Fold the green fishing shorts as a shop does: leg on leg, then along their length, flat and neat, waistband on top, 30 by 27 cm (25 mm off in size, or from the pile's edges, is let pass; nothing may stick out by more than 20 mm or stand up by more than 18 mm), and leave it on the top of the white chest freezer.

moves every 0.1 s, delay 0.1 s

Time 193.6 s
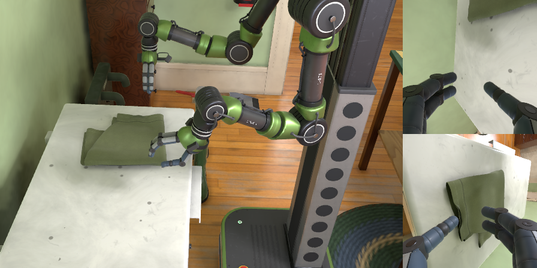C538 R462741627502574432501432426034t500474645i512525646m488525646e546705647 L481725510419559498559581501041t500530646i512472647m488472647e591712537

hold
R505496504498504501500t500495500i500504500m500505500 L503498500t500503500i500496500m500496500
R510492508496509502500t500487500i500513500m500513500 L505497499500500501500t500511500i500488500m500488500
R514490512494512503500t500479500i500521500m500521500 L507497499t500519500i500480500m500480500
R515489512493513503500t500476500i500524500m500524500 L508496499t500521500i500478500m500478500
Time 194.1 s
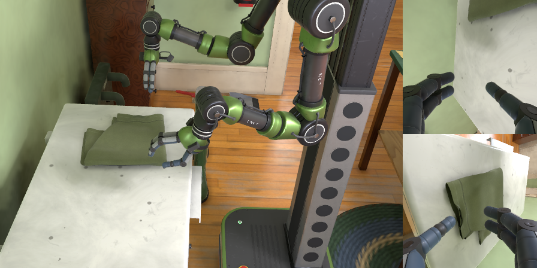C538 R463740628497572431498431428049t500467645i512532647m488532646e548706647 L482725510419559498559581501053t500536646i512466647m488466647e591712538

R515489512493513503500t500483500m500517500 L507496499500500501500t500515499
R515489512494513503500 L507497498
R514489512494513503500 L506497498500500501500
R514489512494513503500 L507497498i500499500
R514489511493513503500 L507496499500500502500
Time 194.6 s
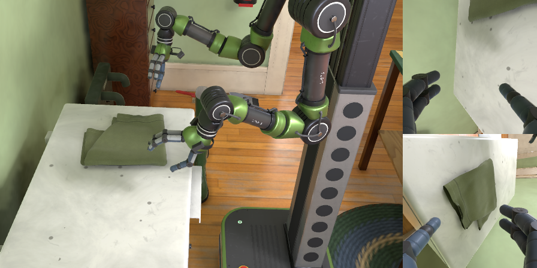C538 R469735634480565426488424436089t500446646i512553647m488552647e559709649 L484724509418558498558582501089t500554645i512447647m488447647e593711539

R515489511493513503500 L507496499
R515489512493513503500 L507497499
R515489512493512503500 L507497498
R514489511493512503500 L507497498500500501500
R514489511494513503500 L507497498
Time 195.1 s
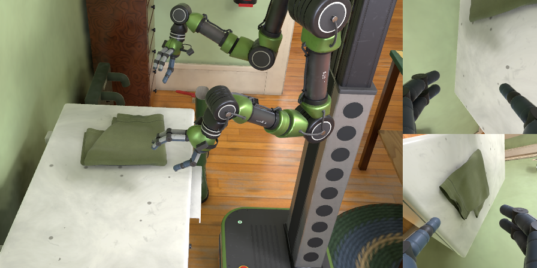C538 R474731639463556426480417448089t500446646i512553647m488552647e569711648 L487722509418557498557582501090t500554645i512447647m488447647e596711540

R514489511494513503500 L507497498
R514489511494513503500 L507497498500500501500
R514489511493513503500 L507496499
R514489511493513503500 L507496499500500501500
R515489511493513503500 L507496499500500501500
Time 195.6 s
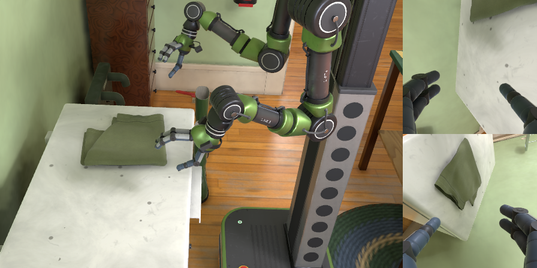C538 R479726644447547430474412461089t500446646i512553647m488552647e579712646 L490721508417555498555583501090t500554645i512447647m488447647e598711542

R514490511494512503500 L506497498
R510493507496508502500 L505498499500500501500
hold
hold
hold
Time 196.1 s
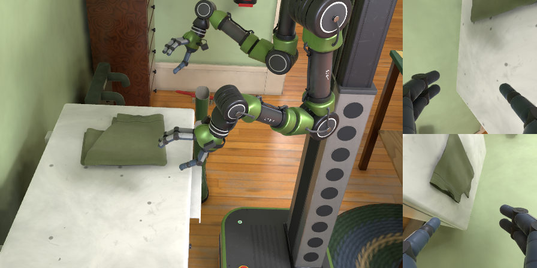C538 R483723648437541434472409470089t500446646i512553647m488552647e586712642 L492720508416554498554584501090t500554645i512447647m488447647e599710543

hold
hold
hold
hold
hold
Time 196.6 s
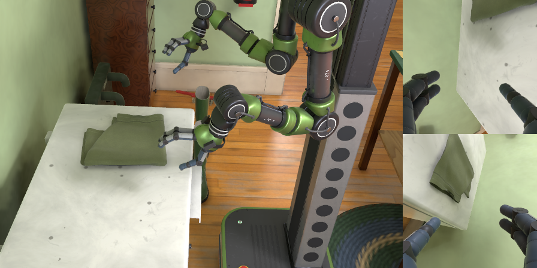C538 R483723648437541434472409470089t500446646i512553647m488552647e586712642 L491720508416554498554584501090t500554645i512447647m488447647e599710543

hold
hold
hold
hold
hold
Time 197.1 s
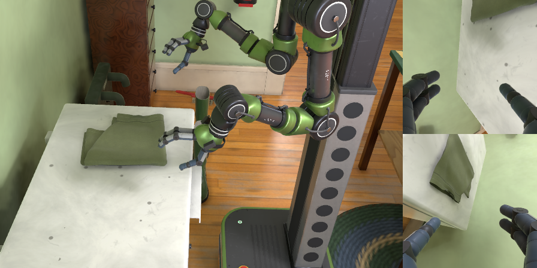C538 R483723648437541434472409470089t500446646i512553647m488552647e586712642 L491720508416554498554584501090t500554645i512447647m488447647e599710543

done
